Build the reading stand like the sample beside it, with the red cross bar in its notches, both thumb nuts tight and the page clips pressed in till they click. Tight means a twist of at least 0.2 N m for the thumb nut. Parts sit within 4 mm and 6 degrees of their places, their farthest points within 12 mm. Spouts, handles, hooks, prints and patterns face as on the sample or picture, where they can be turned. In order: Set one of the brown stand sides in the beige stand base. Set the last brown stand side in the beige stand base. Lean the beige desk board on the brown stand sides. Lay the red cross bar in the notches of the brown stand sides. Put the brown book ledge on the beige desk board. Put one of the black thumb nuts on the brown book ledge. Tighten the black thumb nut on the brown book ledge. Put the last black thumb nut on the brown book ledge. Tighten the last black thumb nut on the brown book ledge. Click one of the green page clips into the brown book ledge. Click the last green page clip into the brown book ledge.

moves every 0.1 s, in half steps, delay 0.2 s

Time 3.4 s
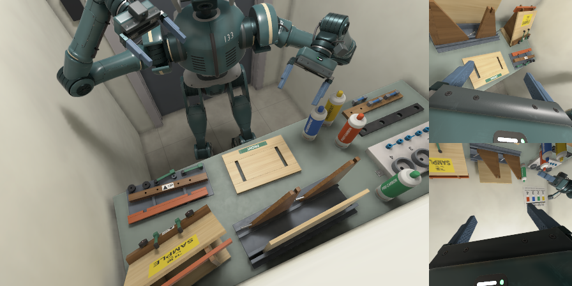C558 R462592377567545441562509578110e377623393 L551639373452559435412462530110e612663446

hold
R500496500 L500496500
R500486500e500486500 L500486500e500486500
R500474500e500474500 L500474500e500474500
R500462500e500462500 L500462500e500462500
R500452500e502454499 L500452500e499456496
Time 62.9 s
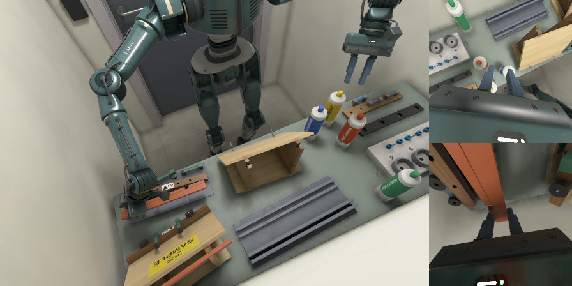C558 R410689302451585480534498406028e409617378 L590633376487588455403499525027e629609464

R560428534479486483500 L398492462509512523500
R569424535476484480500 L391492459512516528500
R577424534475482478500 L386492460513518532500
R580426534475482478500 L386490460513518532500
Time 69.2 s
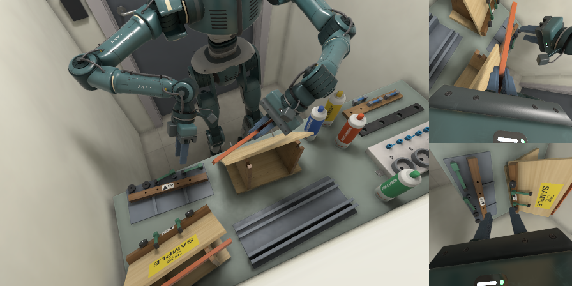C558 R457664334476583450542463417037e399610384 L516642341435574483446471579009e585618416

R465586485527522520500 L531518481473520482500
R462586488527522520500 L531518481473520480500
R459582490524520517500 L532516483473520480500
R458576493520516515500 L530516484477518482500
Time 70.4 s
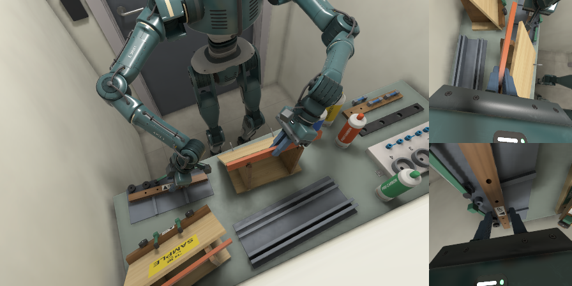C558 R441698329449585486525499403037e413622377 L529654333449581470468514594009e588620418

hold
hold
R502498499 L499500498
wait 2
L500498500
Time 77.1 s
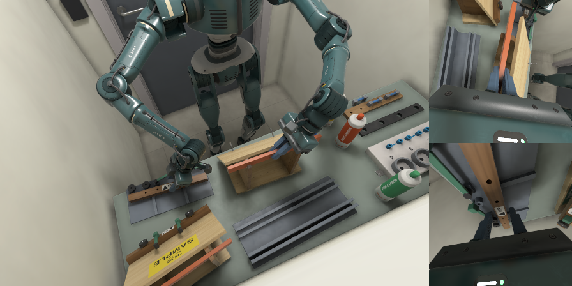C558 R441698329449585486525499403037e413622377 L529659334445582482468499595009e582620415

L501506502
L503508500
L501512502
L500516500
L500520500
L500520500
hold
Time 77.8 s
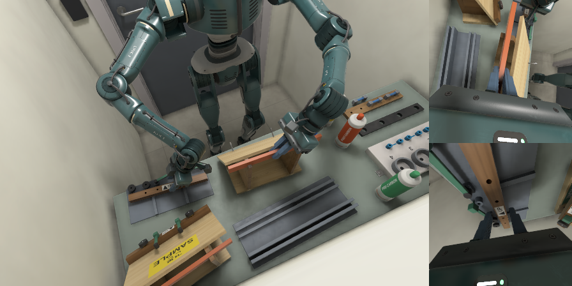C558 R441697329449585486525499403037e413622377 L530659334445582482468500595009e582620415

hold
L500510500
L501502502
L501500502
L500500500
L499502498
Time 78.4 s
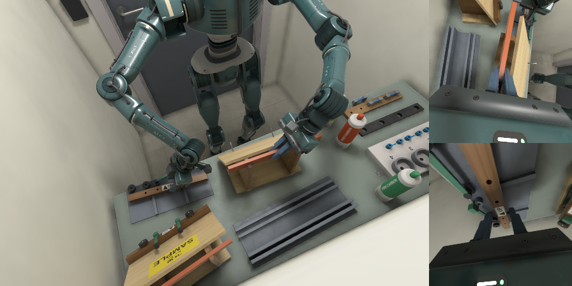C558 R441698329449585486525499403037e413622377 L530659334445582482468499595009e582620415

L497504500
L497508500
L500510500
L499514498
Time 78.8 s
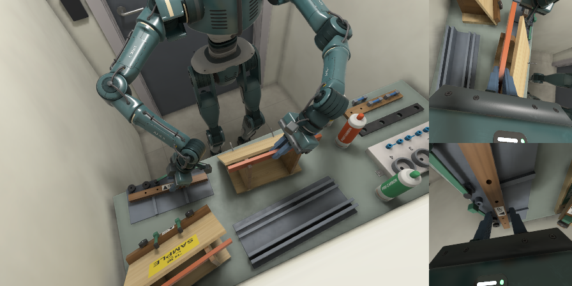C558 R442697329449585486525499403037e413622377 L529659334445582482468499595009e582620415

L497518500
hold
hold
hold
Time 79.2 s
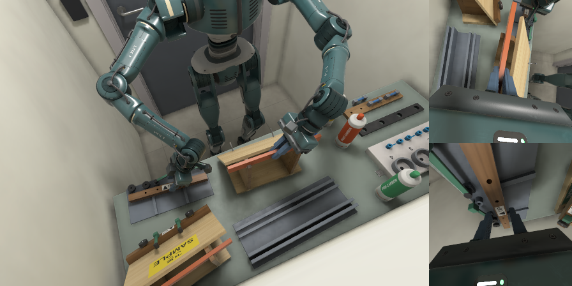C558 R441697329449585486525499403037e413622377 L529659334445582482468500595009e581620415

L500510500
L501502502
L501500502501500502500
hold
L500502500
L500504500
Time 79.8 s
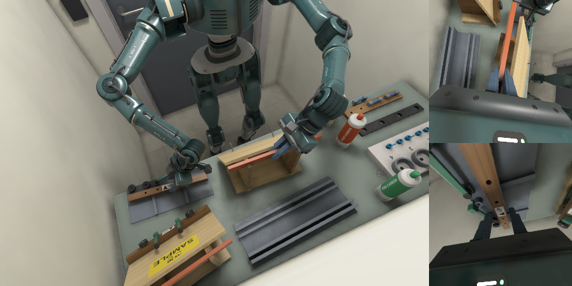C558 R441698329449585486525499403037e413622377 L529659334445582482468499595009e582620415

L499506498
L499510498
L499514498
L499518498500500500500
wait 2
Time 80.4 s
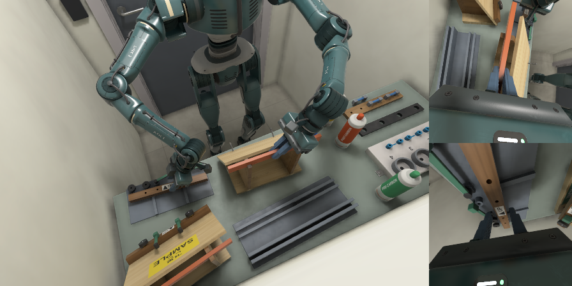C558 R441697329449585486525499403037e413622377 L529659334445582482468500595009e582620415

hold
L500510500
L502502499
L500500500
L500500500501500502500
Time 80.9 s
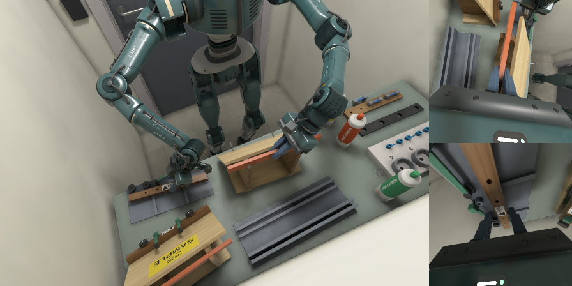C558 R441698329449585486525499403037e413622377 L529659334445582482468500595009e582620415

L497502500
L497504500
L497506500
L499510498
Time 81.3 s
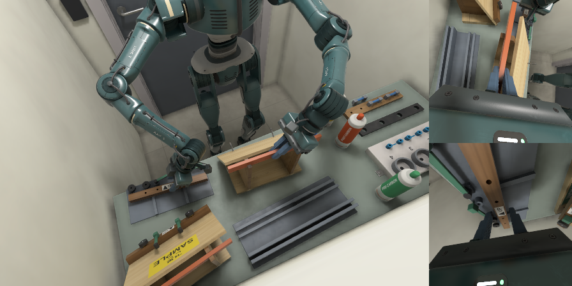C558 R441697329449585486525499403037e413622377 L529659334445582483468499595009e581620415

L497514500
L497518500500498500500
hold
hold
L500508500
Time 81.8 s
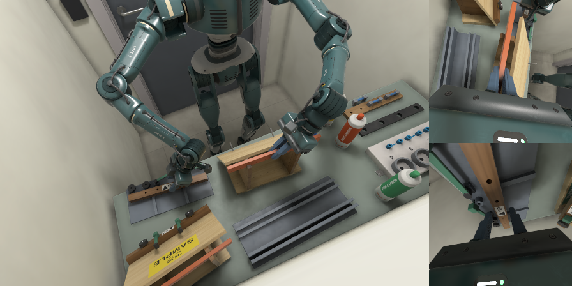C558 R441697329449585486525499403037e413622377 L529659334445582482468500595009e581620415

L500500500
L503500500501500502500
hold
hold
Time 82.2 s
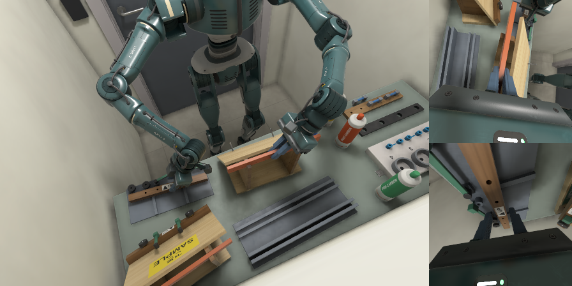C558 R441698329449585486525499403037e413622377 L529659334445582482468499595009e582620415

L503504500
L503506500
L500510500
L499512498
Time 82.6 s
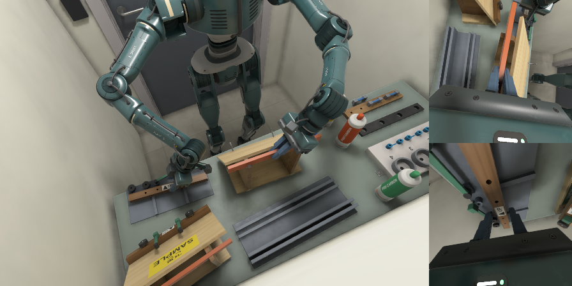C558 R441698329449585486525499403037e413622377 L529659334445582482468499595009e582620415

L499516498
L499518498
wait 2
L500508500
L500500500
L500498500
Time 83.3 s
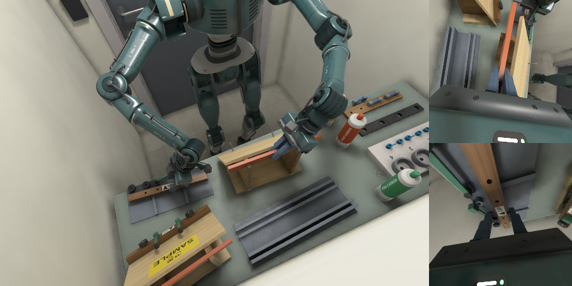C558 R441697329449585486525499403037e413622377 L529659334445582482468500595009e582620415

L499498498
L497500500
L497502500
L497506500
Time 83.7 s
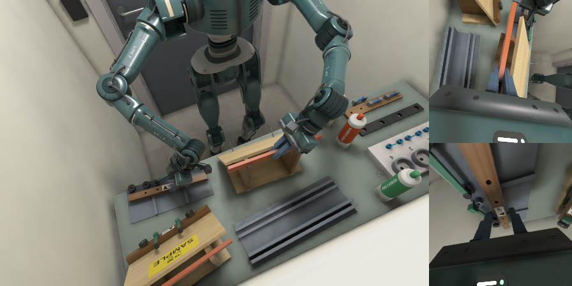C558 R441698329449585486525499403037e413622377 L529659334445581482468499595009e582620415

L499508498
L497512500
L497516500
hold
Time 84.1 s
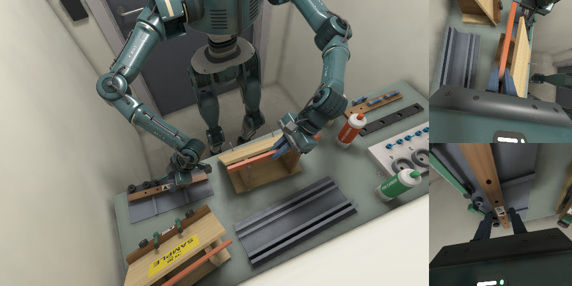C558 R441697329449585486525499403037e413622377 L529659334445582482468500595009e581620415

hold
L500508500
L501500502
L500498500
L500498500
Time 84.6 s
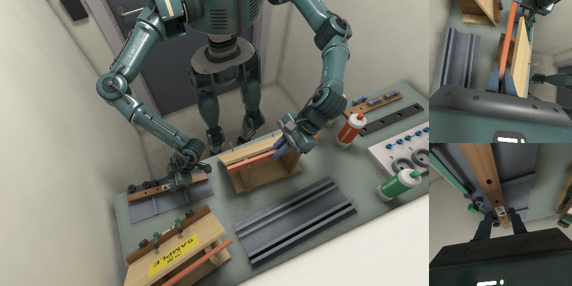C558 R441698329449585486525499403037e413622377 L529659334445582482468500595009e582620415

hold
L500502500
L500506500
L500508500
L500512500
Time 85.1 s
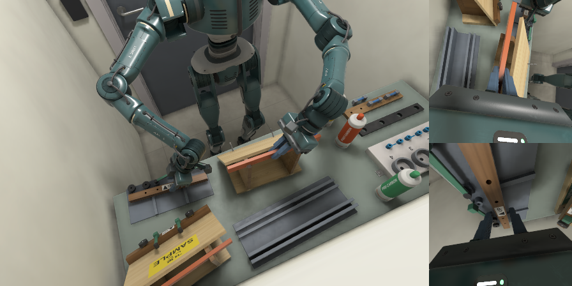C558 R441697329449585486525499403037e413622377 L529659334445582482468499595009e582620415

L499514498
L499516498
hold
hold
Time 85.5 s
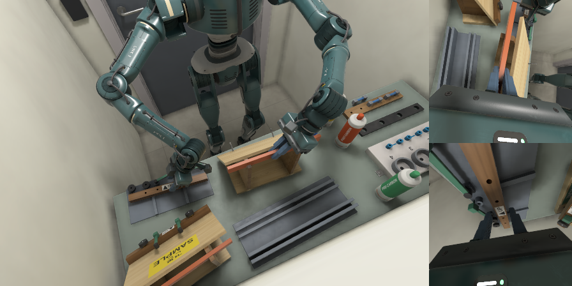C558 R441697329449585486525499403037e413622377 L529659334445582482468500595009e581620415

L500506500
L501498502
L500496500
L500496500
L500500500
L500504500
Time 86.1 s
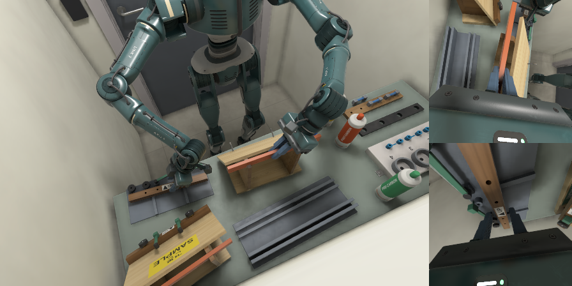C558 R442698329449585486525499403037e413622377 L529658334445581482468499595009e582620415

L502506499
L500508500
L500510500
L497514500
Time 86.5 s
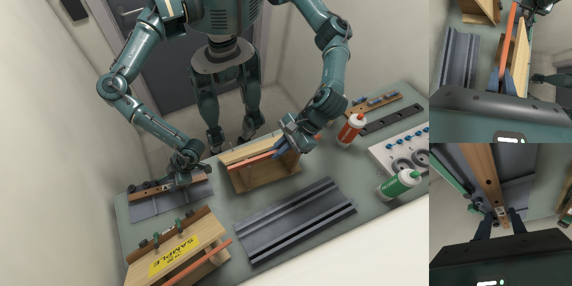C558 R441697329449585486525499403037e413622377 L529659334445582482468499595009e582620415

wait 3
L501506502
L501498502
L501496502
L500496500
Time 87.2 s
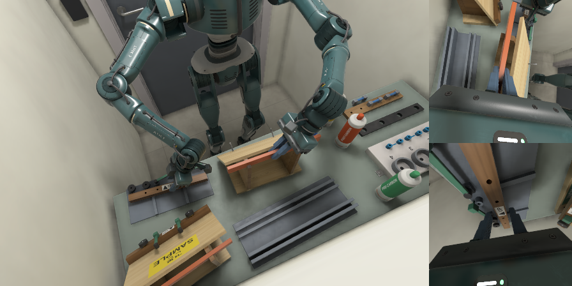C558 R441698329449585486525499403037e413622377 L529659334445582482468500595009e582620415

hold
L500502500
L500506500
L500508500
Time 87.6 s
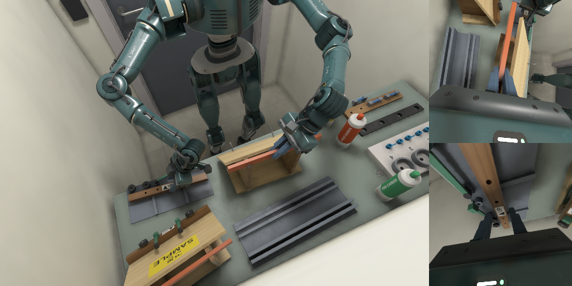C558 R441698329449585486525499403037e413622377 L529658334445581482468499595009e582620415

L499510498
L499514498
hold
hold
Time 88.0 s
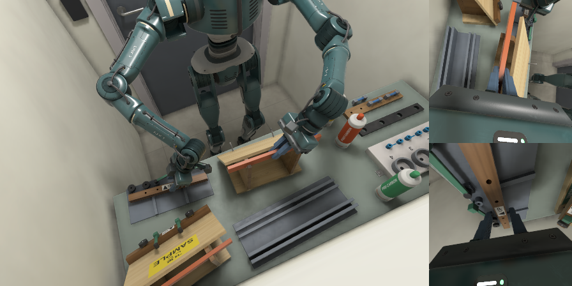C558 R441697329449585486525499403037e413622377 L529659334445581482468500595009e581620415

L500504500
L500496500
L500494500501500502500
L503494500
L504498502
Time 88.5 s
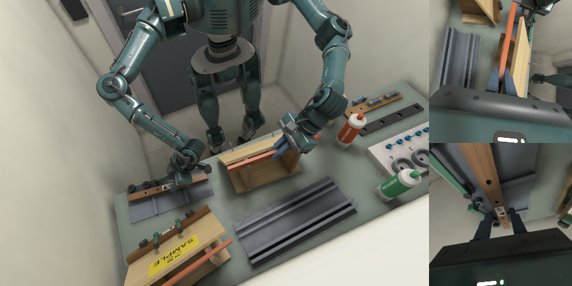C558 R441698329449585486525499403037e413622377 L529658334445581482468499595009e582620415

hold
L503504500
hold
L503506500
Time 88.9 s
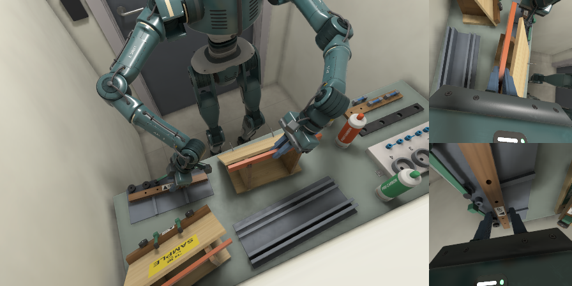C558 R441698329449585486525499403037e413622377 L530658334444581482468499595009e582620415

L500508500
L500510500
L497512500
hold
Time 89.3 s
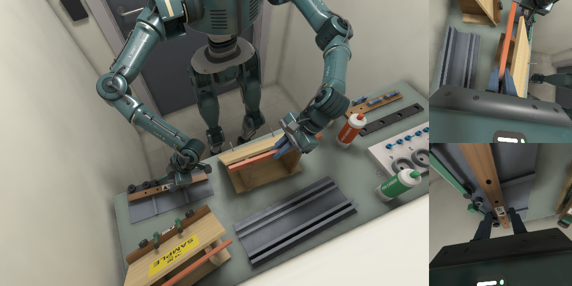C558 R441697329449585486525499403037e413622377 L530659334445581482468499595009e582620415

L500514500
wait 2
L501504502
L503496500
L501494502
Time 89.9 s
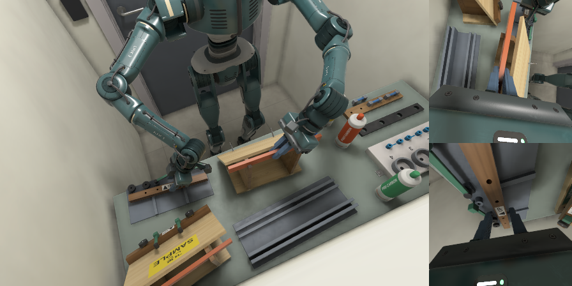C558 R441698329449585486525499403037e413622377 L530659334445581482468500595009e582620415

L500494500
L500500500
hold
L500506500
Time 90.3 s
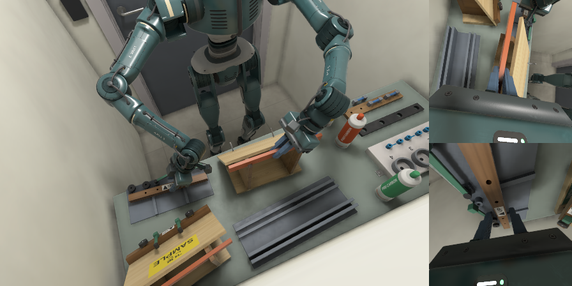C558 R441698329449585486525499403037e413622377 L530658334444581482468499595009e582620415

L500508500
L500510500
L498512501
hold
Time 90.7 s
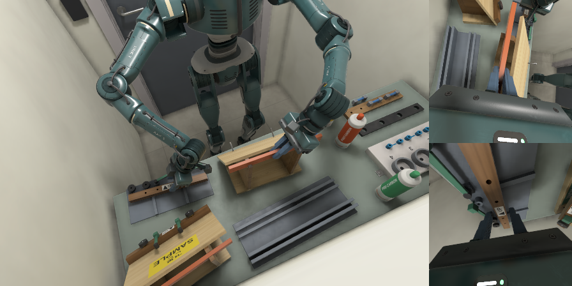C558 R441697329449585486525499403037e413622377 L530659334445581482468499595009e582620415

L500512500
hold
hold
L501504502
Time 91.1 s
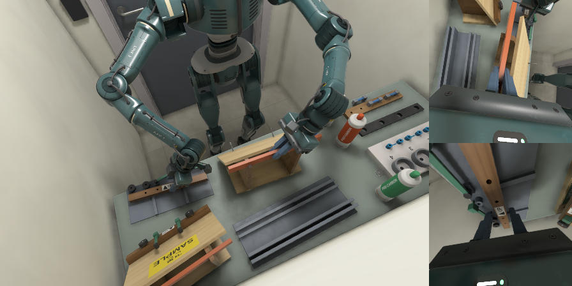C558 R441698329449585486525499403037e413622377 L530659334445581482468500595009e582620415

L501496502
L501494502
L499494498
L496496498
L493498497
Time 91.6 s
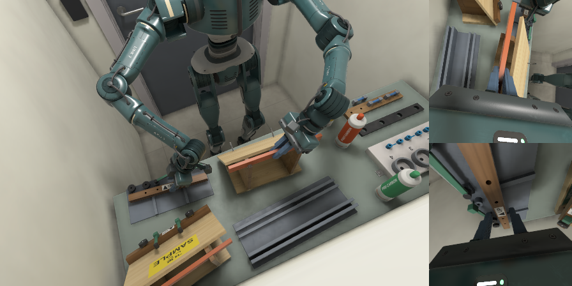C558 R442698329449585486525499403037e413622377 L530658334444581482468499595009e582620415

L494502499
L497504500
L498506501
L500508500
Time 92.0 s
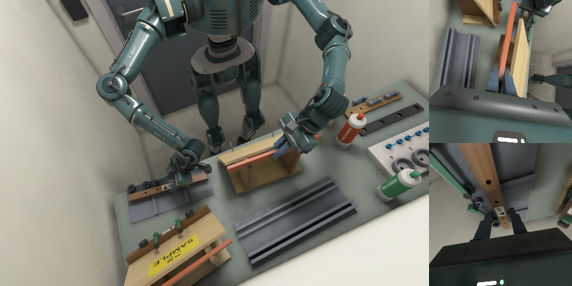C558 R442698329449585486525499403037e413622377 L529658333444581482468499595009e581620415

L499510498
L499512498
hold
hold
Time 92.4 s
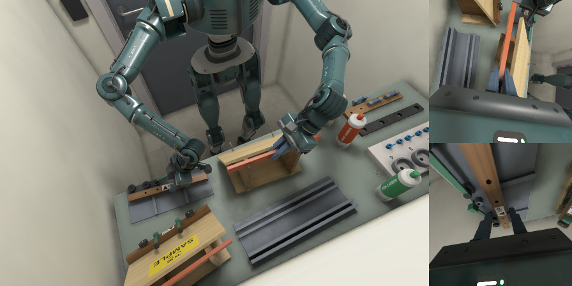C558 R441697329449585486525499403037e413622377 L529659333445581482468499595009e581620415

L500502500
L500494500
L500492500
L500494500
L501500502
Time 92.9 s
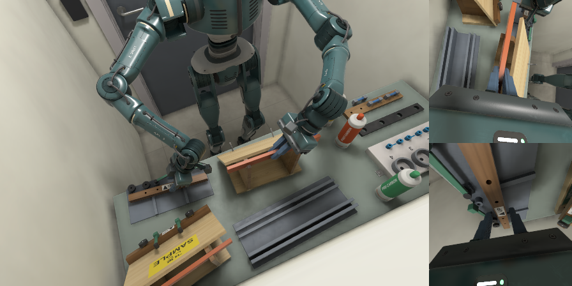C558 R441698329449585486525499403037e413622377 L529658333444581482468499595009e581620415

L502504499
L502506499
L500508500
L498508501
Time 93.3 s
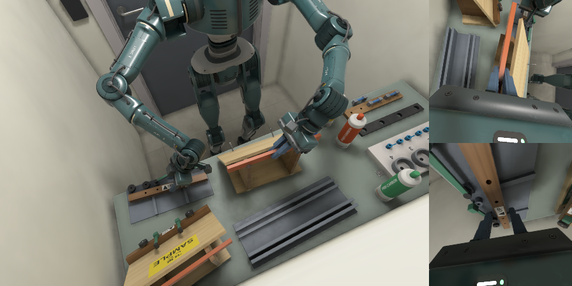C558 R441698329449585486525499403037e413622377 L529658333444581482468499595009e581620415

L497510500
L497512500
hold
hold
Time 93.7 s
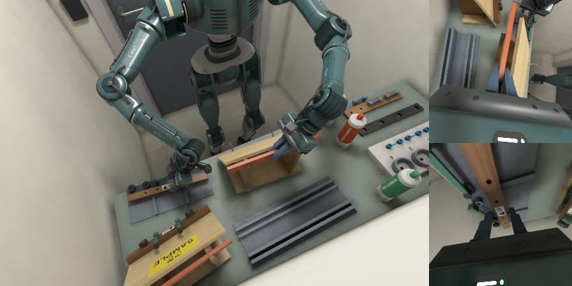C558 R441697329449585486525499403037e413622377 L529659333445581482468500595009e581620415

L500508500493500497500
L500504500485500496500
L500504503484500494500
L499504506489502495500
L501506504500502500500
